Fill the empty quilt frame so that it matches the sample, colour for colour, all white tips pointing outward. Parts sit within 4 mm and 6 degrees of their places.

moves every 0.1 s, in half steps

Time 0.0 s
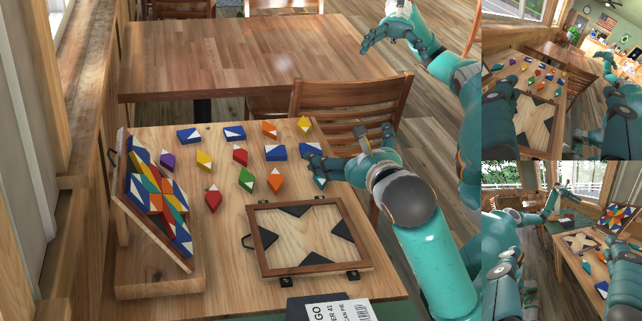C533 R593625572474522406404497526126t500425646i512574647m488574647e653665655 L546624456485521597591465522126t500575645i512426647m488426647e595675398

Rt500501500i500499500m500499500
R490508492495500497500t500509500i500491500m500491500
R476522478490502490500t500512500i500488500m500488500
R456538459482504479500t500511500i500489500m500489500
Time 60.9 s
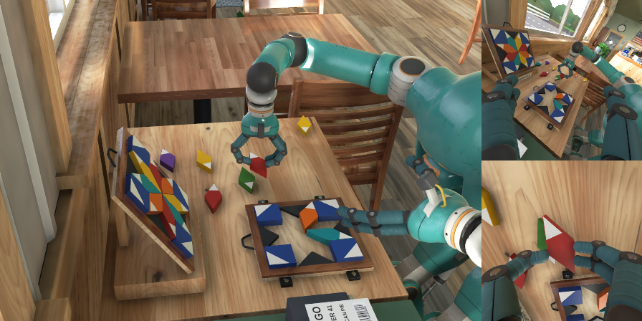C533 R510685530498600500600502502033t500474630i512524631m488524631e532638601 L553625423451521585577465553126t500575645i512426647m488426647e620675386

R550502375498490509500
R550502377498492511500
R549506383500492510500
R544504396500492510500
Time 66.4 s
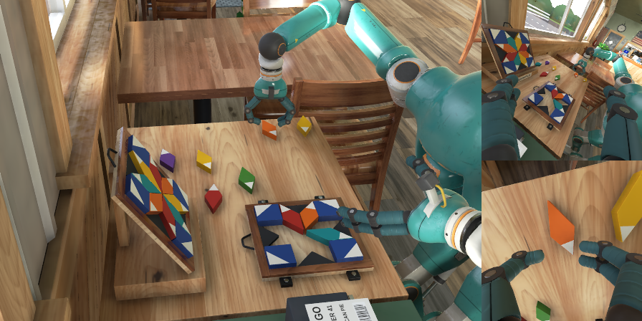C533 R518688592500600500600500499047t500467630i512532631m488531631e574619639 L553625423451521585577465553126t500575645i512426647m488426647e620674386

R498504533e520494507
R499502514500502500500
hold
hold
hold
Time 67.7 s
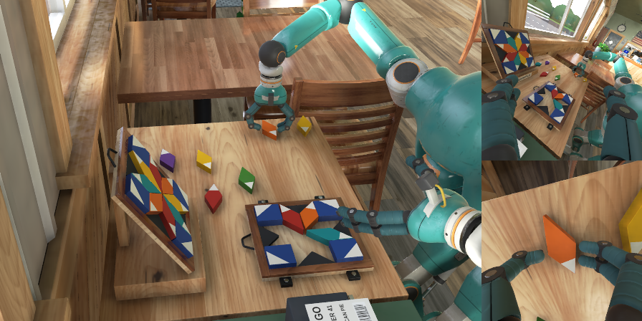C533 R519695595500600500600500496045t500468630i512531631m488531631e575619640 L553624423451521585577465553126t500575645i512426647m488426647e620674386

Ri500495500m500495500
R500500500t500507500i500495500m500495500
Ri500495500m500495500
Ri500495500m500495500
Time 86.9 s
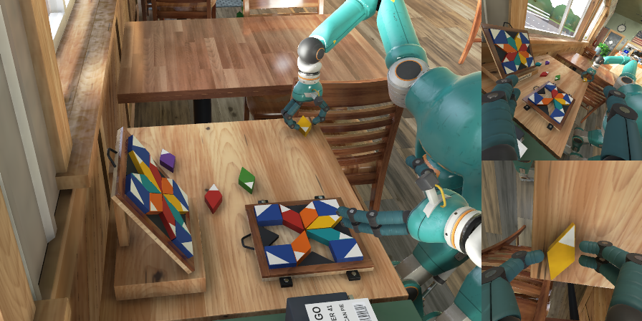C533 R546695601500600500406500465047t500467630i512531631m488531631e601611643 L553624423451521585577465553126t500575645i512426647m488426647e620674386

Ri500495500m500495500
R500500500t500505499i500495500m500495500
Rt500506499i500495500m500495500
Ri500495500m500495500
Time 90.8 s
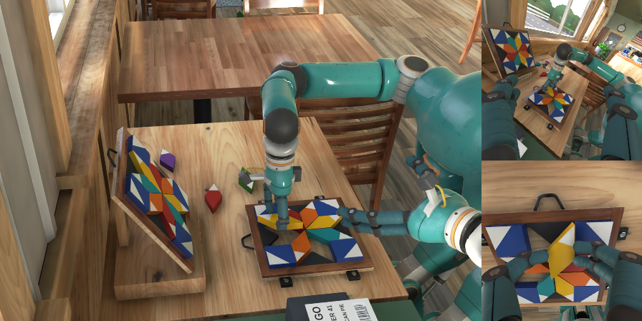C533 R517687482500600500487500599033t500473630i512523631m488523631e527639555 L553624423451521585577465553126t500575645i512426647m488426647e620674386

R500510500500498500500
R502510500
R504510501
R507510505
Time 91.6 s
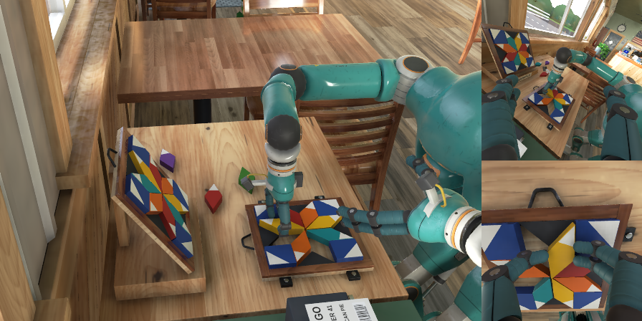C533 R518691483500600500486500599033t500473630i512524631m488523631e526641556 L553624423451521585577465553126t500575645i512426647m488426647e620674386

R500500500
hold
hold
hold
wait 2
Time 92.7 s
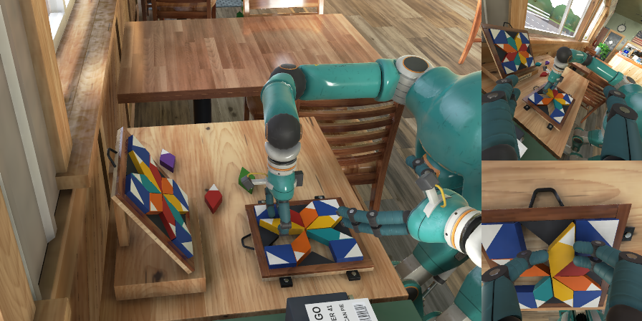C533 R518691483500600500486500599033t500473630i512524631m488524631e526640556 L553624423451521585577465553126t500575645i512426647m488426647e620674386

R500472500t500493500i500508500m500508500
R500468500t500495500
R500470500
R500482500
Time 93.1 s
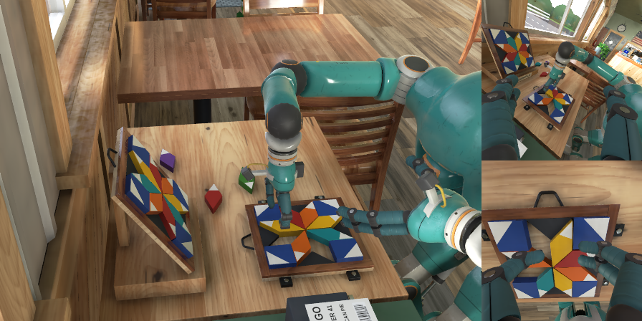C533 R518685483500600500486500599046t500467630i512531631m488531631e527637556 L553624423451521585577465553126t500575645i512426647m488426647e620674386

hold
hold
R500500500t500501500 B501500501
B510502506
B524505516
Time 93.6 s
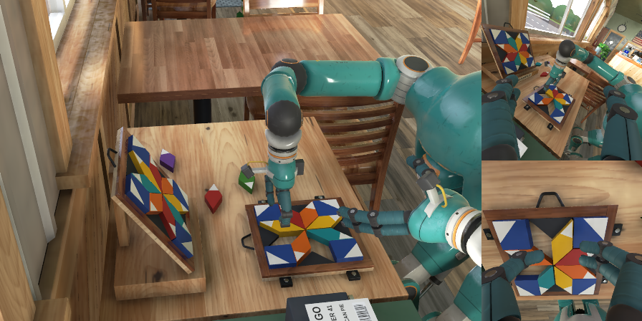C533 R518683482500600500486500599048t500467630i512532631m488532631e525637554 L553624423451521585577465553126t500575645i512426647m488426647e619674385

B536507524
B538508525
B530506519
hold
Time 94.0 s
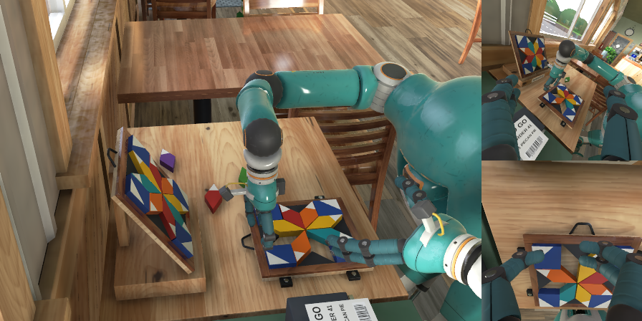C533 R507684466501600500479500598047t500467630i512532631m488532631e510637538 L546625409446521581573464558126t500575645i512426647m488426647e616674376

hold
hold
hold
hold
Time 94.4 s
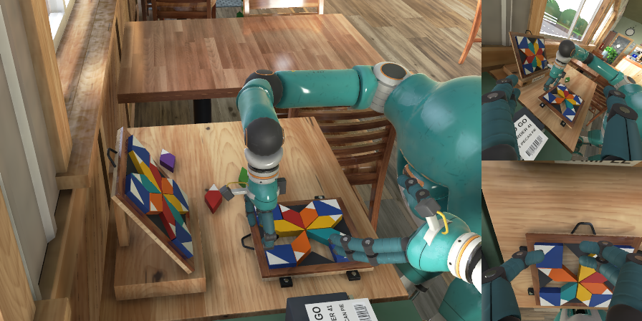C533 R507683465500600500479500598047t500467630i512532631m488532631e510637538 L547624408445521581573465559126t500575645i512426647m488426647e616674376

hold
hold
R496500521500508500500
R488502547500518500500
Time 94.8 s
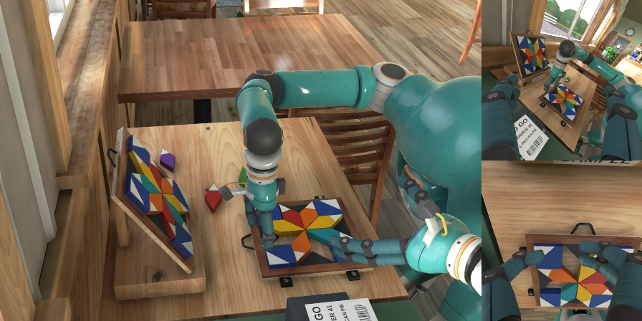C533 R507684466500600500481500598047t500467630i512532631m488532631e510637540 L547624408445521581573465559126t500575645i512426647m488426647e616674376

R480502577500530500500
R476502600500540500500
R473502615500544500500
R471502617500546500500
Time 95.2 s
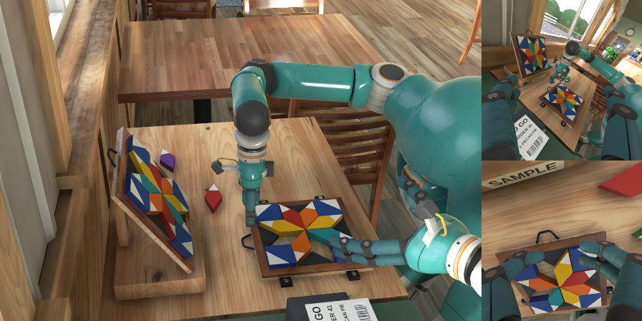C533 R501684487500600499509501600047t500467630i512532631m488532631e508637560 L546624408445521581573465559126t500575645i512426647m488426647e616674376

R465502616502546500500
R456502612502546500500
R438504603500546500500
R421504590500546498500e519490559
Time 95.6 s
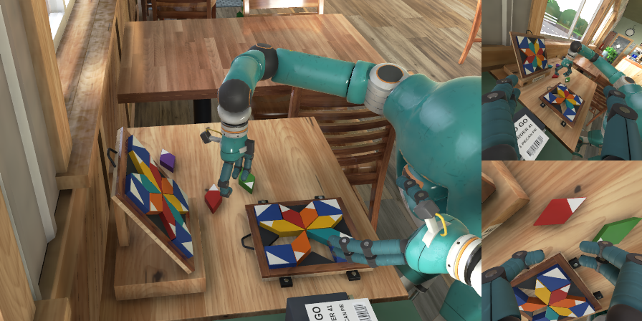C533 R491685511499600499543501590047t500467630i512532631m488532631e512637583 L546624408445521581573465559126t500575645i512426647m488426647e616674376

R405504571502546498500
R394506552502548500500
R386510534500546502500
R384514522500544502500
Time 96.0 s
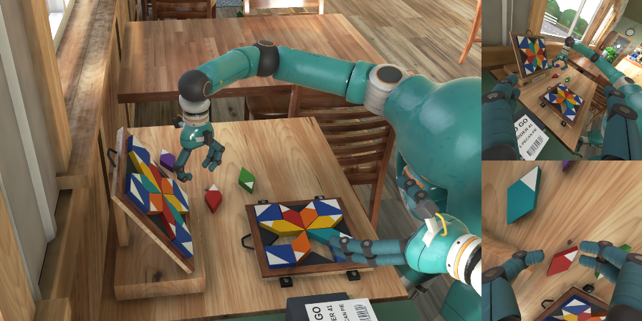C533 R469686524500600499572500569047t500467630i512532631m488532631e512637584 L546624408445521581573465559126t500575645i512426647m488426647e616675376

R398514511500538500500
R416510506500532500500
R443508500502520502500
R469504498503510504500
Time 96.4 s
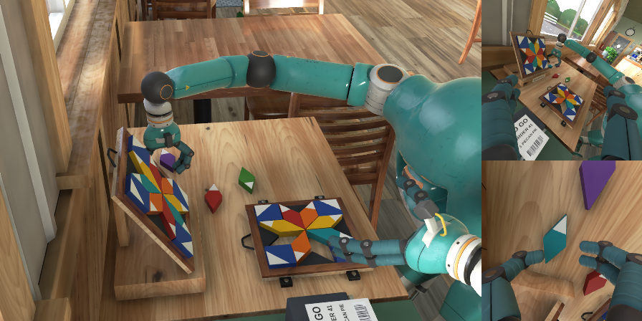C533 R450688527501600500587499550047t500467630i512532631m488532631e509639571 L546625408445521581573465559126t500575645i512426647m488426647e616675376

R487502498500504502500
hold
hold
hold
hold
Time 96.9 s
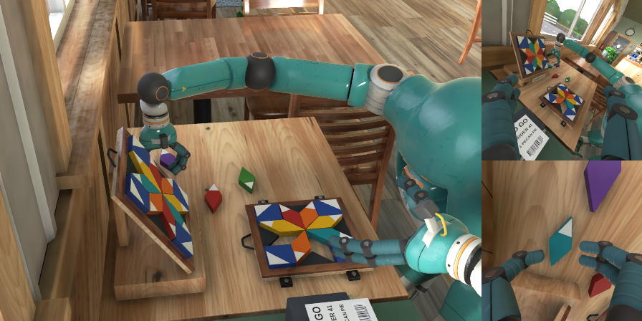C533 R449689526500600500588500548047t500467630i512532631m488532631e509639570 L546624408445521581573465559126t500575645i512426647m488426647e616675376

R496504501500502500500
R494510503500504500500
R494516503500504500500
R497518505500504502500
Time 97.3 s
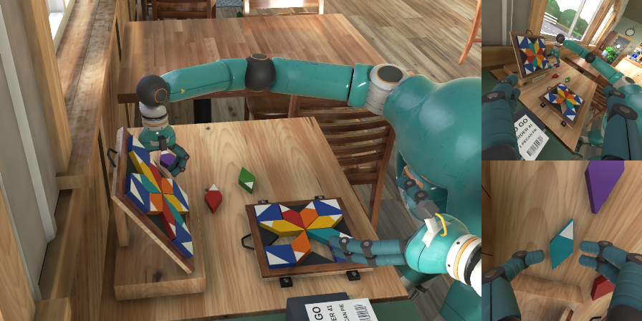C533 R448691527500600500589500546047t500467630i512532631m488532631e508640569 L546624408445521581573465559126t500575645i512426647m488426647e616675376

R498520502
R500520500
R500516498
R500510500t500503500i500496500m500496500
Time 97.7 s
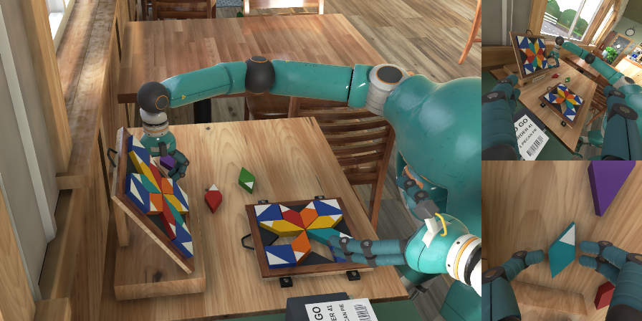C533 R448694527499600500589500546047t500467630i512532631m488532631e508641570 L546624408445521581573465559126t500575645i512426647m488426647e616675376

R500504500t500504500i500495500
hold
Rt500506500i500495500m500494500
Rt500505500i500495500
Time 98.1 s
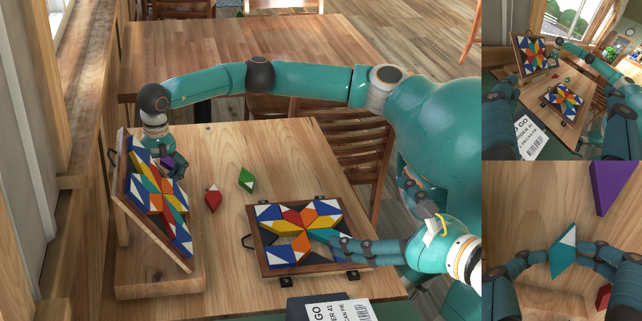C533 R448695527499600500589501546039t500471630i512527631m488528631e508642570 L546624408445521581573465559126t500575645i512426647m488426647e616675376

Ri500495500m500494500
Rt500498500i500499500m500499500
Rt500500499i500499499m500498499
R500498500t500502498i500498498m500498498
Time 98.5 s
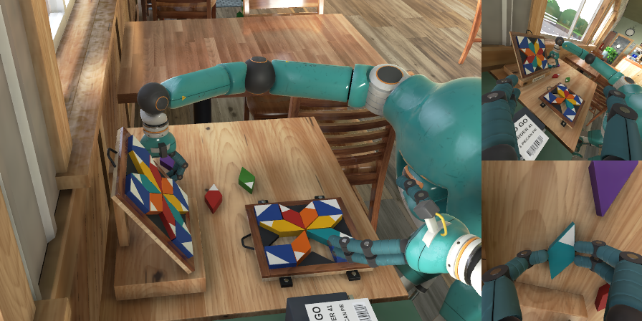C533 R448695527499600500589501546035t500473630i512524631m488524631e509642570 L546624408445521581573465559126t500575645i512426647m488426647e616675376

R500484500
R504466499500498500500t500504499i500497499m500497499
R520462500500488500500
R545466500500474500500t500504499i500496499m500496499
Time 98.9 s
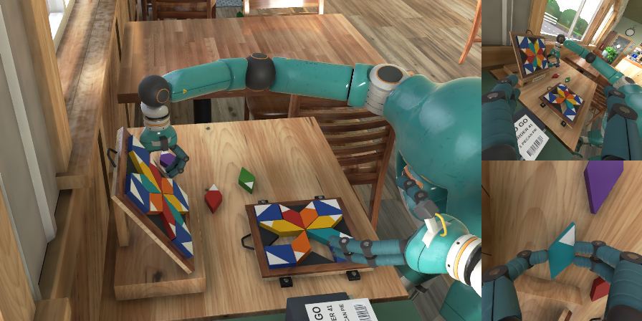C533 R450689527499600500587500549033t500473629i512524630m488524630e509639572 L546625408445521581573465559126t500575645i512426647m488426647e616675376

R577474498500454500500t500505498i500495499m500495499
R605482495500438500500t500506498
R615490485500430500500
R616496470502428498500e515486538
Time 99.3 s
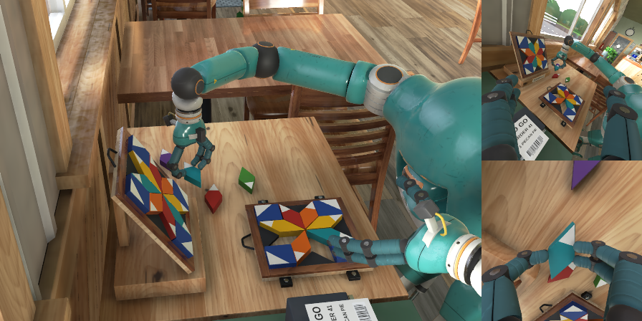C533 R467685526499600500564501576033t500473630i512524631m488524631e513637586 L546624408445521581573465559126t500575645i512426647m488426647e616675376

R608500447502426498500
R598502427500426498500
R585502413498426498500
R576500406496426499500
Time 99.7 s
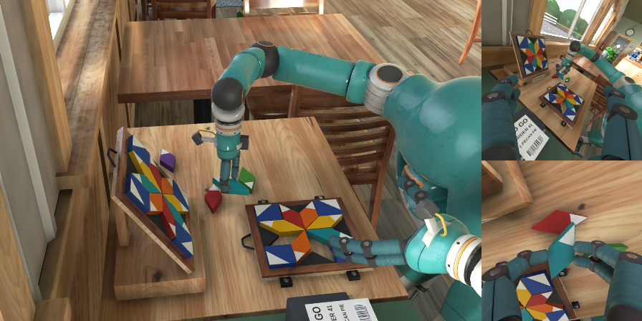C533 R492685510499600499507501600033t500473630i512524631m488524631e512636582 L546625408445521581573465559126t500575645i512426647m488426647e616675376

R571500401492426500500
R567502400490428500500
R565502400488430502500
R563502401489430504500
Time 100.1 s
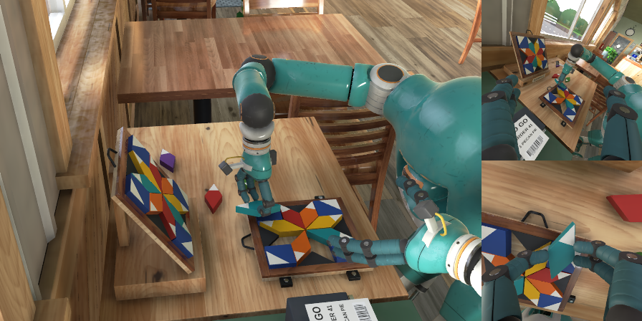C533 R505686491500600494459506591033t500473630i512524631m488524631e508640566 L546624408445521581573465559126t500575645i512426647m488426647e616674376

R555502414489438504500e496504434
R542504433491452504500
R528502456493468503500
R518500474496482501500
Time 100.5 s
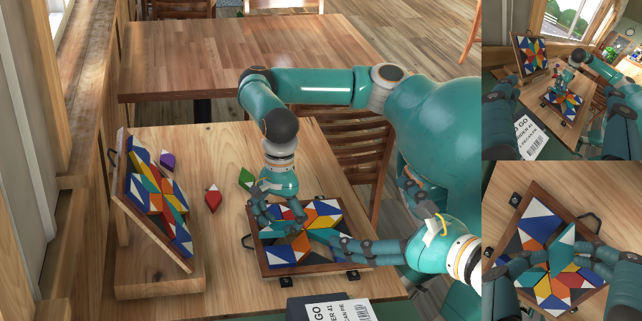C533 R517686473501599487423509563033t500473630i512524631m488524631e508641553 L546624408445521581573465559126t500575645i512426647m488426647e616674376

R506500489498492500500
hold
hold
R500500502
hold
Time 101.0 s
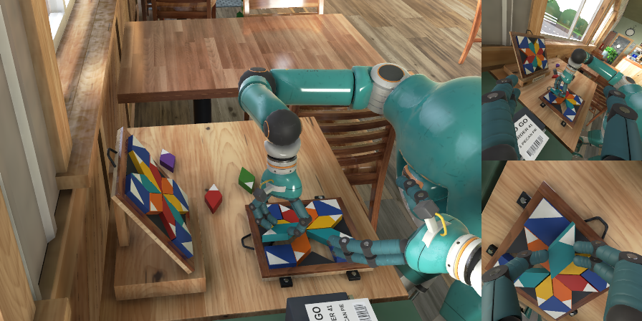C533 R518686471501599486421510560033t500473630i512524631m488524631e508641552 L546624408445521581573465559126t500575645i512426647m488426647e616674376

hold
hold
R500504498
R500506498
R500508498
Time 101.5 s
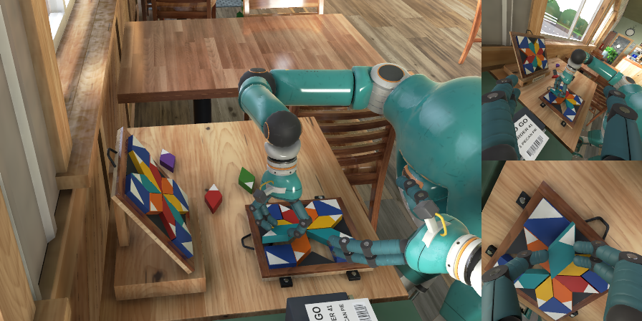C533 R518687471501599486421510561033t500473630i512524631m488524631e508641552 L546624408445521581573465559126t500575645i512426647m488426647e616674376

R500510500
R503508504
R505504505
R503506506
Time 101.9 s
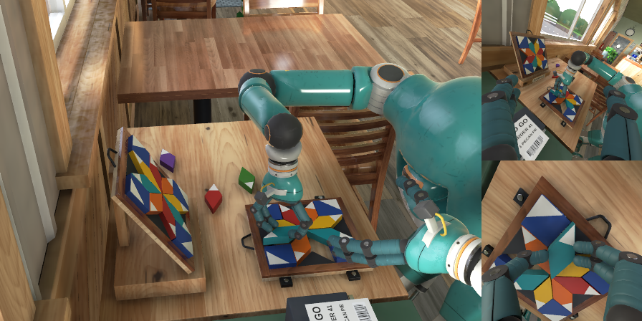C533 R519689472501599486421510560033t500473630i512524631m488524631e508642553 L546624408445521581573465559126t500575645i512426647m488426647e616674376

R502508502502500500500
R504508497513500502500
R507506493525500503500
R507506495523500502500
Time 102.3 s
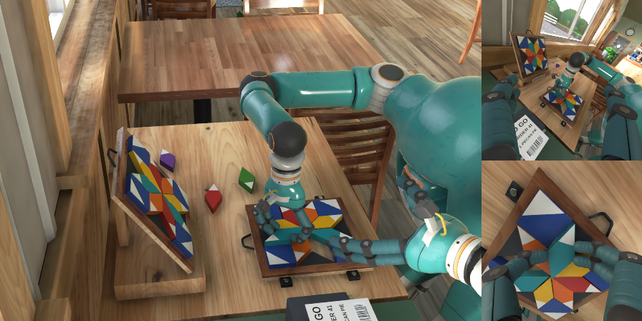C533 R519690472500600496421503561033t500473630i512524631m488524631e508641547 L546624408445521581573465559126t500575645i512426647m488426647e616674376

R504510497
R500508500
R500506502
hold
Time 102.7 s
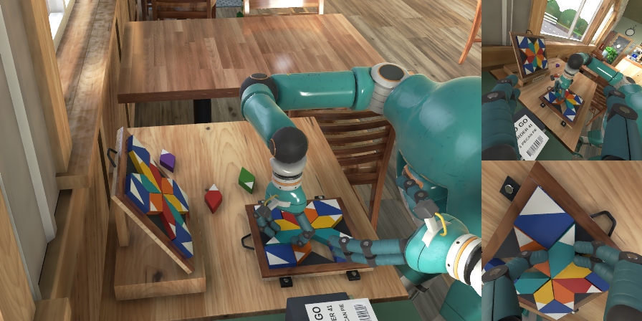C533 R520692472500600500421500561033t500473630i512524631m488524631e509642545 L546624408445521581573465559126t500575645i512426647m488426647e616674376

hold
Ri500494498
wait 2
Rt500504498i500496498m500497499
R500498500t500501500i500499500m500499500
R500496500t500499500i500501500m500501500
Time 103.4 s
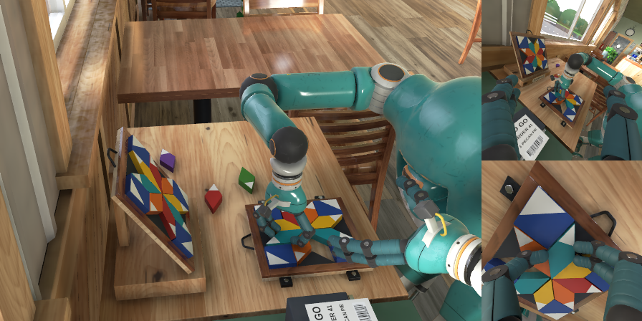C533 R520692472500600500421500561033t500473630i512524631m488524631e509642545 L546624408445521581573465559126t500575645i512426647m488426647e616674376

R500492500t500497500i500503500m500503500
R500480500t500496500i500504500m500504500
R496468503t500494500i500508500m500508500
R487474519500498500500i500506500
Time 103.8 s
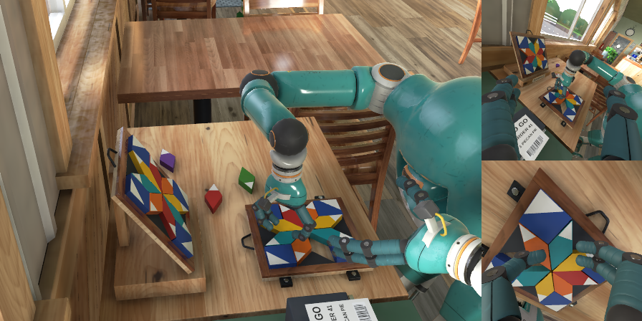C533 R520688472500600500421500561040t500470630i512527631m488527631e509639545 L546624408445521581573465559126t500575645i512426647m488426647e616674376

R474488537500494500500
R453496566500488500500
R439500587500484500500
R429502599500482500500
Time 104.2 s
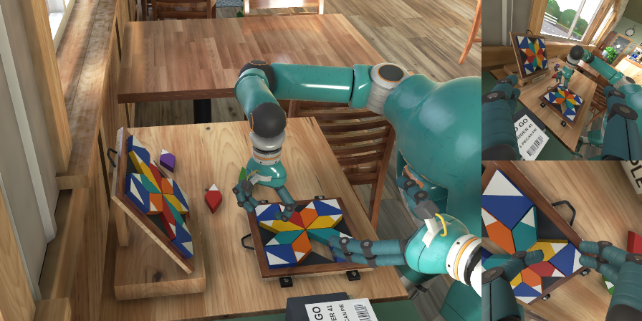C533 R508686488500600500415500553048t500467630i512531631m488532631e508639559 L546624408445521581573465559126t500575645i512426647m488426647e616674376

R425504600500480500500t500501500
R422508594500480500500e514496583
R419510588500482500500e515496570
R424510573500484500500e514498550
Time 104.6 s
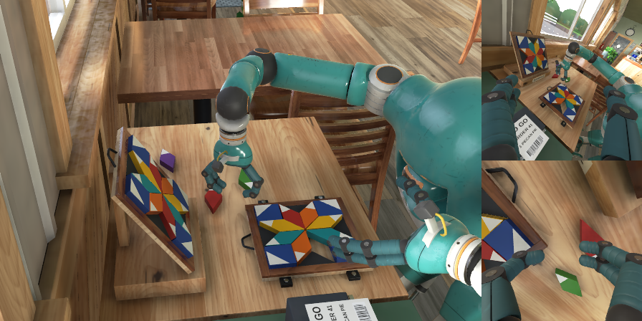C533 R491688508501600499409501541047t500467630i512531631m488532631e510639578 L546625408445521581573465559126t500575645i512426647m488426647e616675376

R435506555500486502500
R456504535502492502500
R475506517502496502500
R489502506
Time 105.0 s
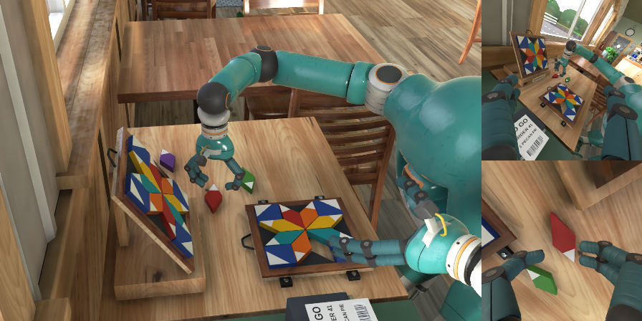C533 R482689515500600500406500535047t500467630i512531631m488532631e512639583 L546625408445521581573465559126t500575645i512426647m488426647e616674376

R498500502
R500500500500500500500
hold
hold
hold
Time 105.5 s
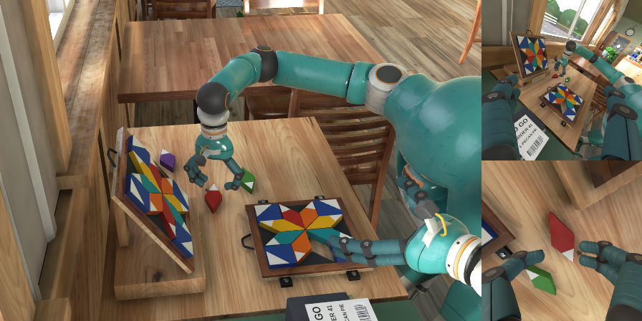C533 R482689515500600500406500535047t500467630i512531631m488532631e512639583 L546624408445521581573465559126t500575645i512426647m488426647e616674376

R498512498500504500500
R493526497500506500500
R495530497
R498524498500502500500
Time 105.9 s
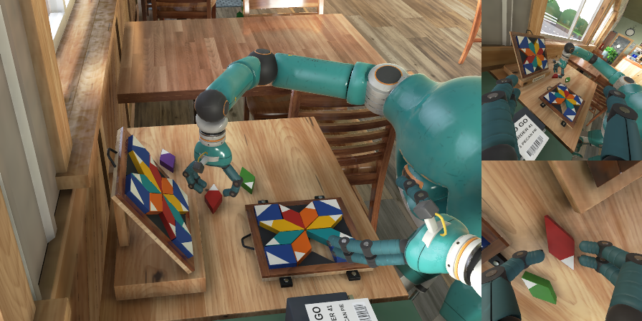C533 R481694514500600500407500538047t500467630i512531631m488532631e511641582 L546624408445521581573465559126t500575645i512426647m488426647e616674376

R500516500
R500508500t500503500i500496500m500496500
Rt500504500i500495500
R500502500i500495500
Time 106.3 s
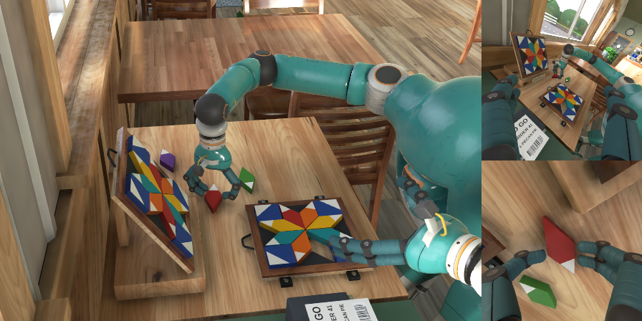C533 R481695515500600500408500538041t500470630i512528631m488529631e511642582 L546624408445521581573465559126t500575645i512426647m488426647e616674376

Rt500506500i500495500m500494500
R500500500i500495500
Ri500495500m500494500
Rt500499499i500499499m500499499
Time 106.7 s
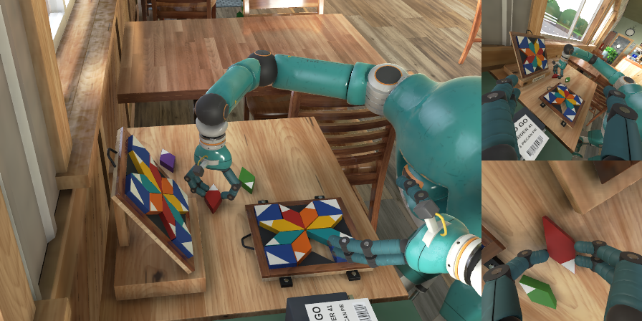C533 R481695515500600500408500538034t500473630i512525631m488525632e511642582 L546624408445521581573465559126t500575645i512426647m488426647e616674376

Rt500501498i500498498m500498498
R500498500t500502498
R500482500t500503499i500497499m500497499
R502466498500502500500t500503499
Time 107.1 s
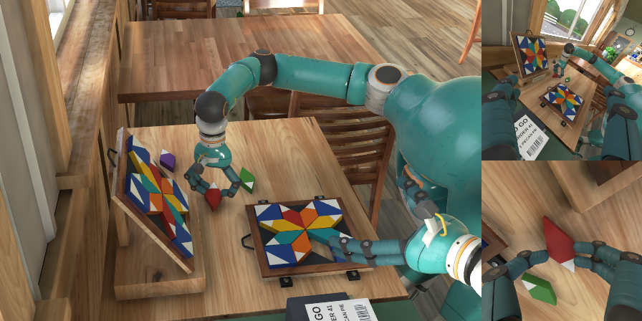C533 R481693514500600500408500538033t500473629i512524630m488524630e511641582 L546624408445521581573465559126t500575645i512426647m488426647e616674376

R513462492500514500500t500504499
R525466481500532500500t500505498i500496499m500497499
R540474464500552500500m500496499
R554482451500570500500t500506498i500495499
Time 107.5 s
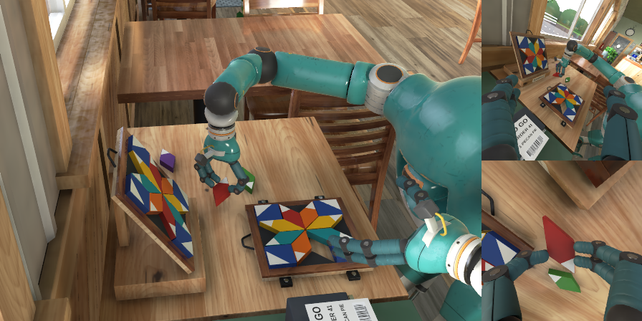C533 R488686509500600500423500564033t500474629i512524630m488524630e511639580 L546624408445521581573465559126t500575645i512426647m488426647e616674376

R561490448500580500500
R563498447500584498500e491494463
R563500445500584498500e493488461
R565498443500586498500e493492450
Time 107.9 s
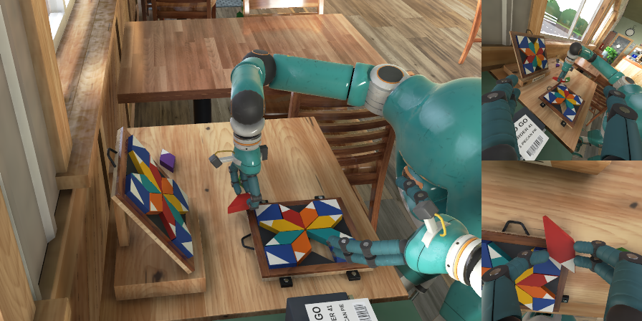C533 R500686498500600500468500595033t500474630i512524631m488524631e509637571 L546625408445521581573464559126t500575645i512426647m488426647e615675376

R565498443500586500500
R565504445502584498500
R563500445502586498500
R563500445501586496500
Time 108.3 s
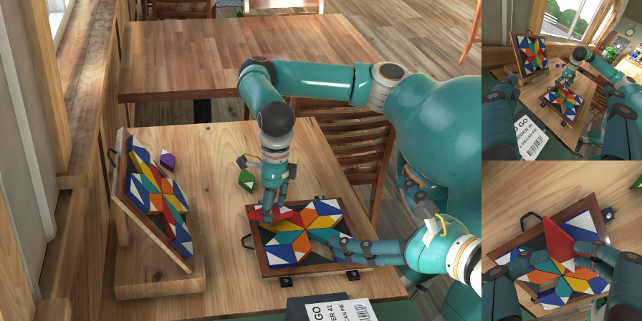C533 R515685486501600501531499595033t500474630i512524631m488524631e508637559 L546625408445521581573465559126t500575645i512426647m488426647e616674376

R565500445502586491500
R563502445504586489500
R561502446506584491500
R559502446508580490500
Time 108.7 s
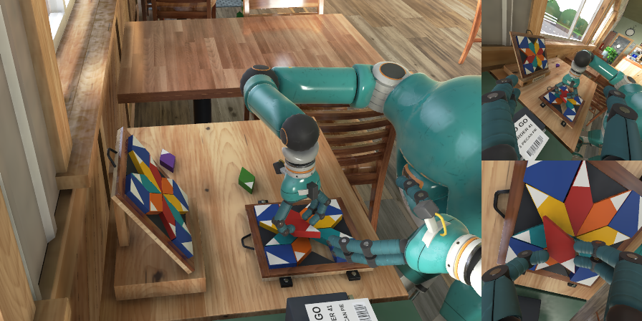C533 R529686474507600501582493557033t500474630i512524631m488524631e509636545 L546624408445521581573465559126t500575645i512426647m488426647e616674376

R552504454506570491500
R544502461507558493500
R528502476505540495500
R516502487504522497500
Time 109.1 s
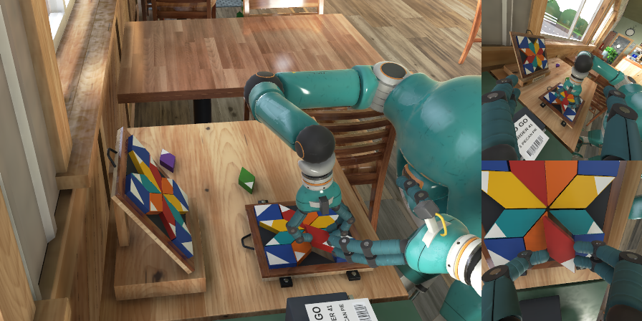C533 R539686465513599502598487517033t500474630i512524631m488524631e511636535 L546624408445521581573465559126t500575645i512426647m488426647e616674376

R505500495500510498500
hold
R500500500
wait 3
R500502502
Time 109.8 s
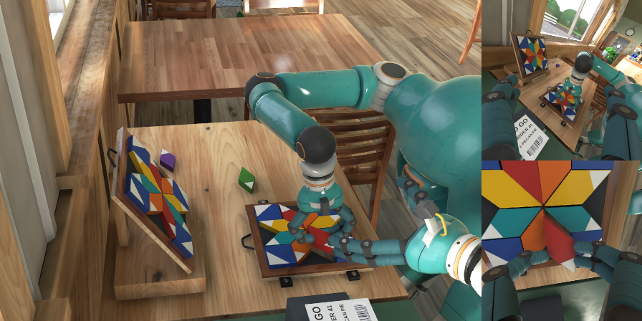C533 R539686464514599501598486513033t500474630i512524631m488524631e511636535 L546624408445521581573465559126t500575645i512426647m488426647e616674376

R502504502502502500500e500496500
R502508502e500496500
R500510500
R498508500
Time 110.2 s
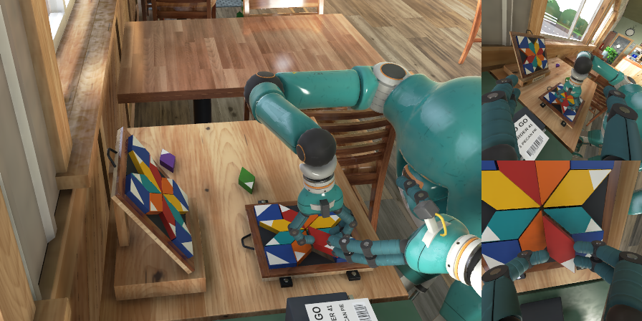C533 R540688465514599502598486512033t500474630i512524631m488524631e511636535 L546624408445521581573465559126t500575645i512426647m488426647e616674376

R496506503
R496504503
R498506502
R501508504500500508500
